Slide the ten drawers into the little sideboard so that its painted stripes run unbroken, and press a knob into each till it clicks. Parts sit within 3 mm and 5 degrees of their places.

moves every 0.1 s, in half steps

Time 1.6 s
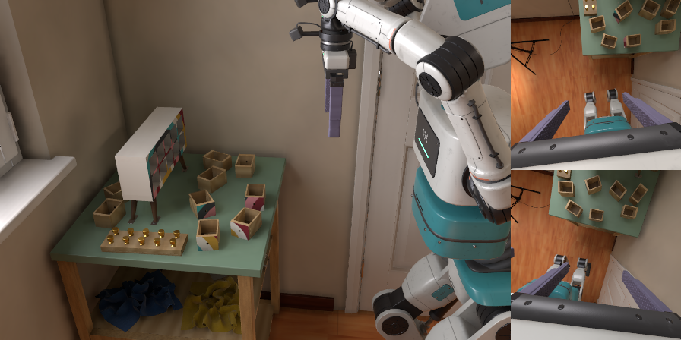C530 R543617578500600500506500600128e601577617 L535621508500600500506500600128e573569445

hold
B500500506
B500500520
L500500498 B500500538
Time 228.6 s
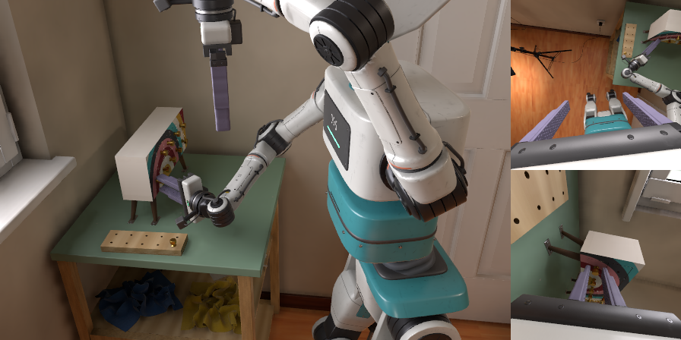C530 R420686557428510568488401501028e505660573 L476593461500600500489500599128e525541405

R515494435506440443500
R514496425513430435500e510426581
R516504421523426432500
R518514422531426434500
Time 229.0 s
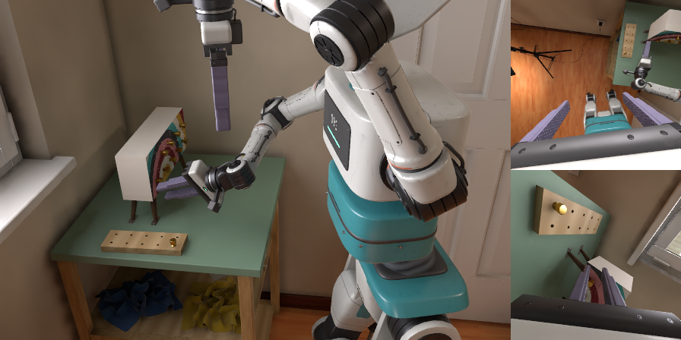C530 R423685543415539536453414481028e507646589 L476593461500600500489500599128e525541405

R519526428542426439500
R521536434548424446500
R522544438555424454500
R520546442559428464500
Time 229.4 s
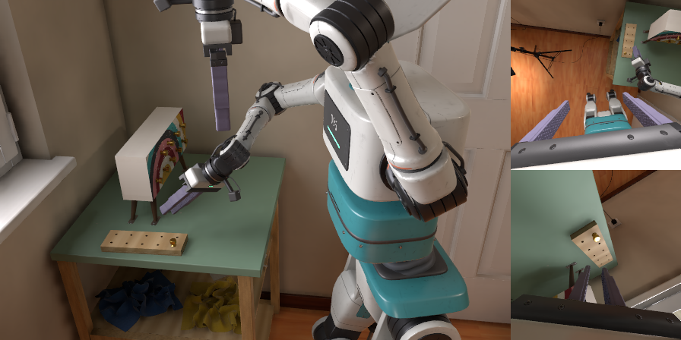C530 R429693526429570508452460422028e502637591 L476593461500600500489500599128e525541405

R516546451556436474500
R513542463547448482500
R508532475531464490500
R503522488518480497500
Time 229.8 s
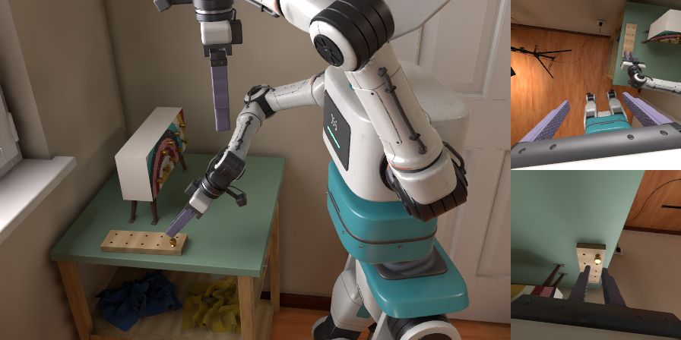C530 R431701518436577507482494402028e495637584 L476593461500600500489500599128e525541405

R502510496
R502504498
hold
hold
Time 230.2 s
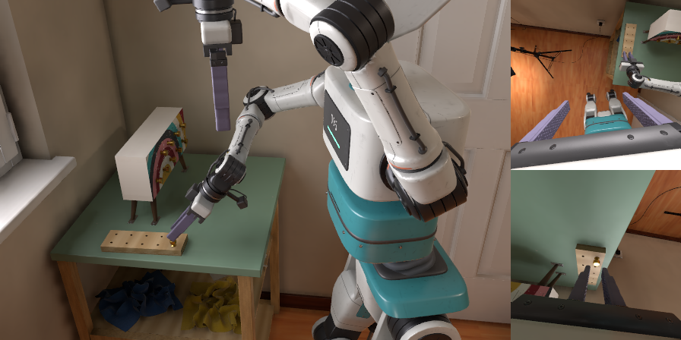C530 R432703517436577508487500401028e495637583 L476593461500600500489500599128e525541405

R500506500
R500514500
R498524500
R498530500
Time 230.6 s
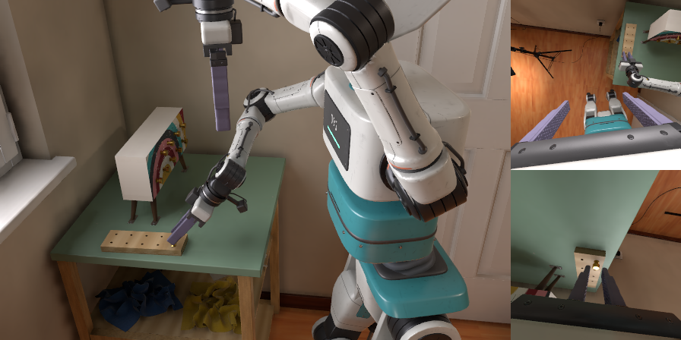C530 R431707517436577508487500401028e495639582 L476593461500600500489500599128e525541405

R500528500
R500518500500498500472
R500508500
hold
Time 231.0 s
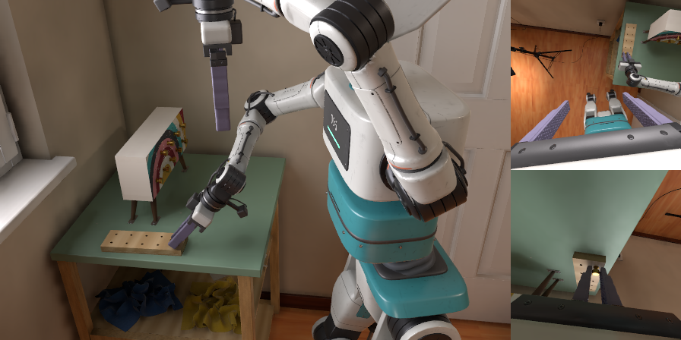C530 R431711517436577507488500401017e495640582 L476593461500600500489500599128e525541405

R500500500
hold
R500492500
R500482502500502500500
R499468508492510501500
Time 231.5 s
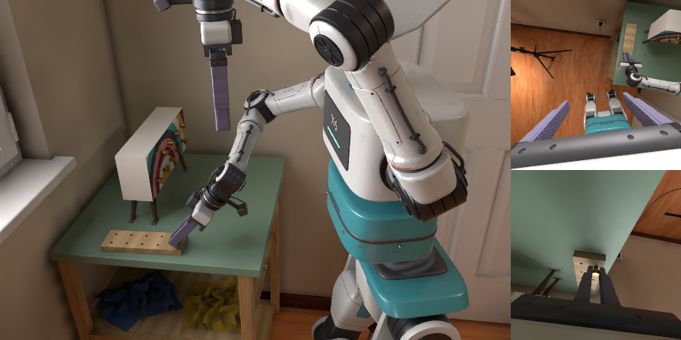C530 R432710517436577507488500401016e495639582 L476593461500600500489500599128e525541405

R495458516480522503500e510482521
R492452531463540511500e525486534
R491452543449556520500e539496541
R488454555442566530500
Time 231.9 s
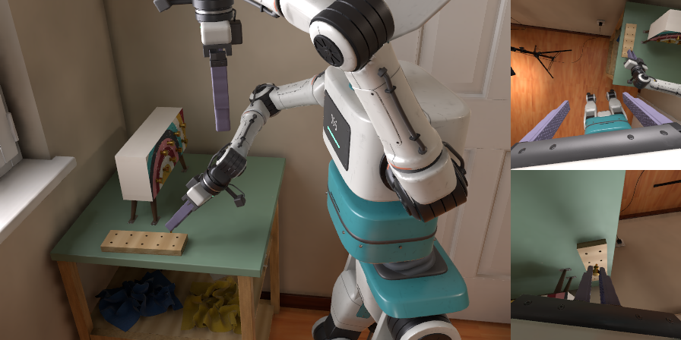C530 R430699524432573506462472412016e501637589 L476593461500600500489500599128e525541405

R484452561441572538500
R485450565445574548500
R485448569452574558500
R485446571461576565500
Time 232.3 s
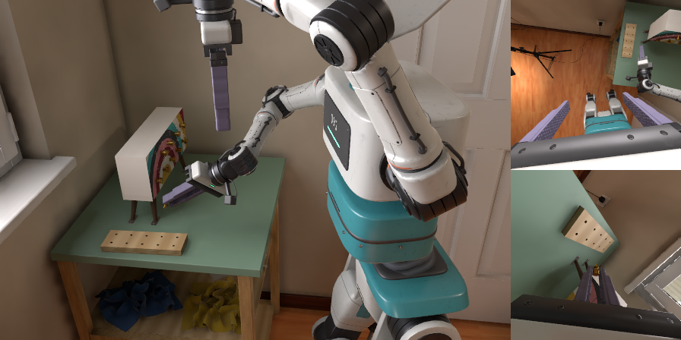C530 R427688538417552521445426461016e509642593 L476593461500600500489500599128e525541405

R489446573469576568500
R493446573481574570500e481560437
R495448571491570567500
R492456555498556556500e481550429
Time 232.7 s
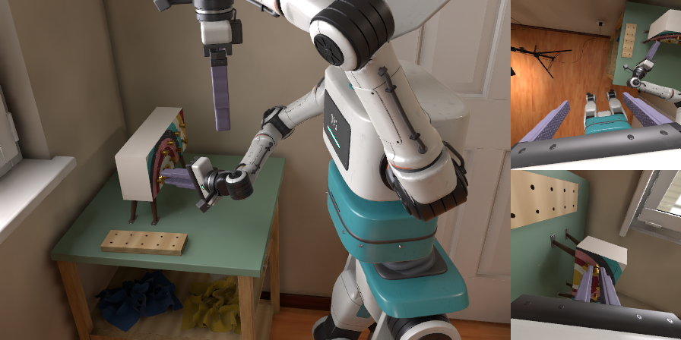C530 R425676554422515561480402499016e507655581 L476592461500600500489500599128e525541405

R489470539501540540500e494546440
R490484523502524522500e499530460
R489494511501510508500e501516480
Re502506494
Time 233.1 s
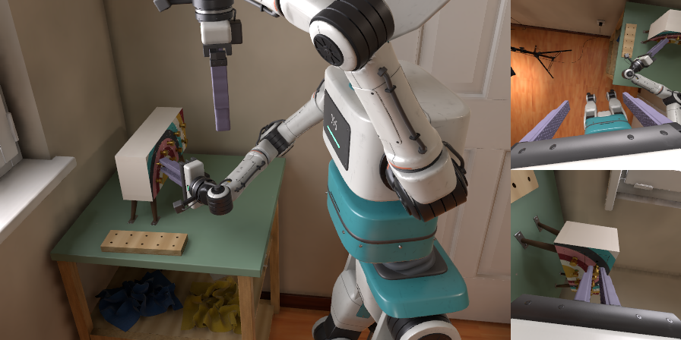C530 R423672560434501575500400500016e506662572 L476593461500600500489500599128e525541405

hold
hold
R496498500502500500500
R492498503502500502500e506508494
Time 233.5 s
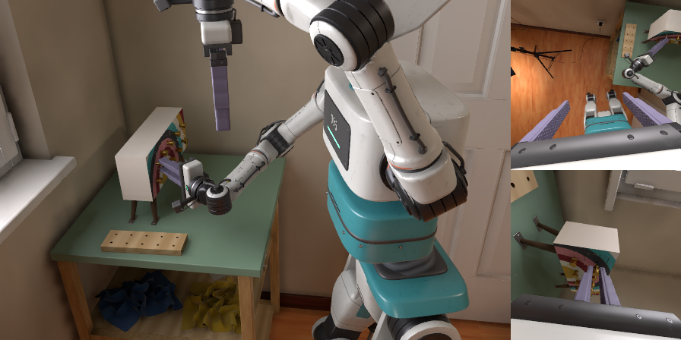C530 R422672560434500576500400500016e506662572 L476593461500600500489500599128e525541405

R488498503e507510491
R486502501e504508494
R486500503e500502494
R484498503
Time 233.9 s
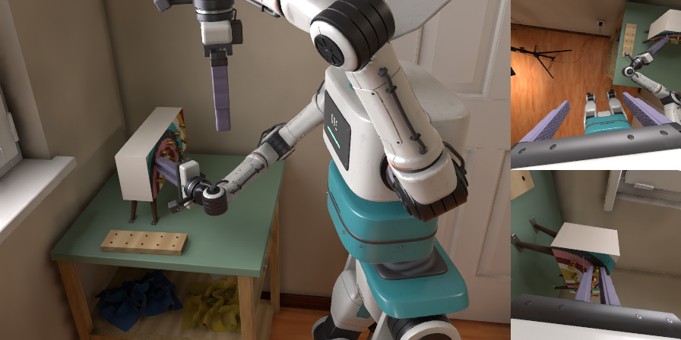C530 R420672560435499576501400500016e507664570 L477592461500600500489500599128e525541405

R480498503
R478498504
R480498503
hold
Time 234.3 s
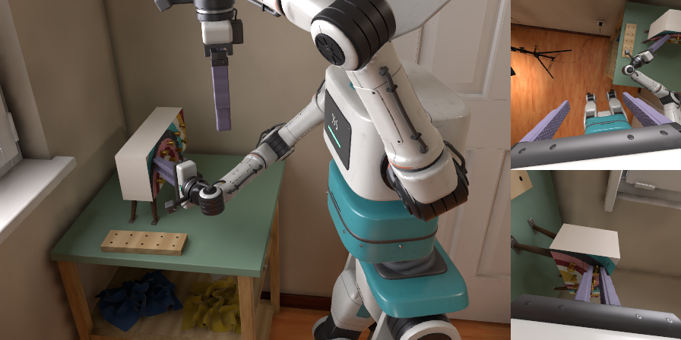C530 R418672561436499576500400500016e506663569 L477592461500600500489500599128e525541405

hold
hold
R492498501500498500510
R498500500500498500512e508508499
R500500500
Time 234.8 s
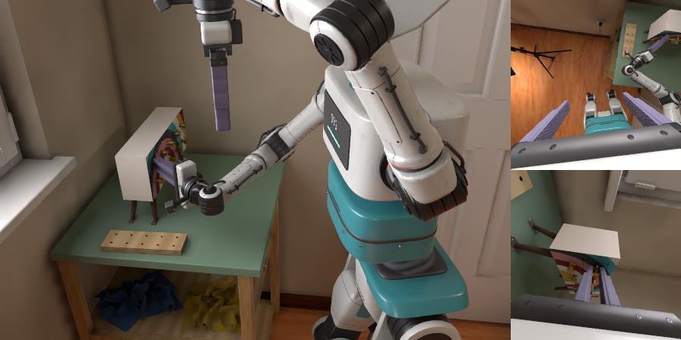C530 R418672561435500576500400500024e507664568 L476593461500600500489500599128e525541405

hold
hold
hold
R508500497
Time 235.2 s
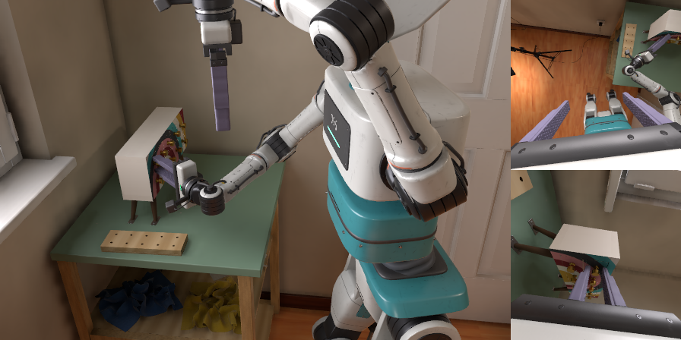C530 R418672561435500576500400500028e507664569 L476593461500600500489500599128e525541405

R516500497e514512499
R532496496e526520498
R546492493e536524499
R559476490e548528496
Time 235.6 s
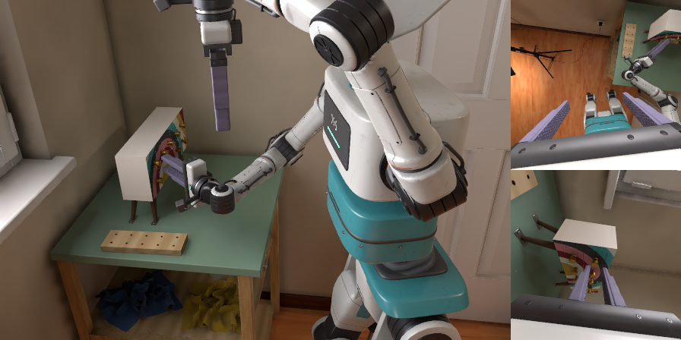C530 R426670559435500576500400500028e513668569 L476593461500600500489500599128e525541405

R567460489e556534492
R567450489e553532488
R561446489e547528482
R546456493502502502500e537522481
